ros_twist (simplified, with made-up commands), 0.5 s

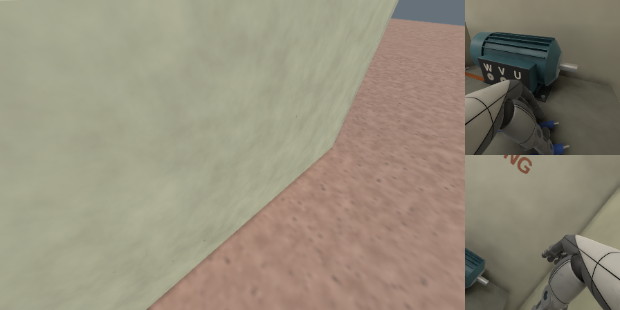R 598 -290 356, 47 0 -88, 88 0 47, 104, tips 9 -10 133, 25 112 135, 7 113 135, -11 113 131. L 663 -162 12, 39 -47 -80, -77 -64 0, 10, tips 17 -32 122, 18 -69 124, 6 -47 80, -11 -44 71. Base. Camera -1990 -1406 1544, 47 56 -68, 77 -64 -1

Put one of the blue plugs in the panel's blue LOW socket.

right_twist: {linear: {x: 0.000, y: 0.000, z: 0.000}, angular: {x: 0.00, y: 0.00, z: 0.00}}
right_gripper: {position: 0.104}
right_thumb: {thumb_x: 0.000, thumb_y: 0.000, thumb_z: 0.000}
right_index: {index_x: 0.000, index_y: 0.000, index_z: 0.000}
right_middle: {middle_x: 0.000, middle_y: 0.000, middle_z: 0.000}
right_ring: {ring_x: 0.000, ring_y: 0.000, ring_z: 0.000}
left_twist: {linear: {x: 0.006, y: 0.004, z: -0.012}, angular: {x: 0.00, y: 0.00, z: 0.00}}
left_gripper: {position: 0.010}
left_thumb: {thumb_x: 0.000, thumb_y: 0.000, thumb_z: 0.000}
left_index: {index_x: 0.000, index_y: 0.000, index_z: 0.000}
left_middle: {middle_x: 0.000, middle_y: 0.000, middle_z: 0.000}
left_ring: {ring_x: 0.000, ring_y: 0.000, ring_z: 0.000}
cmd_vel: {linear: {x: 0.000, y: 0.000}, angular: {z: 0.000}}
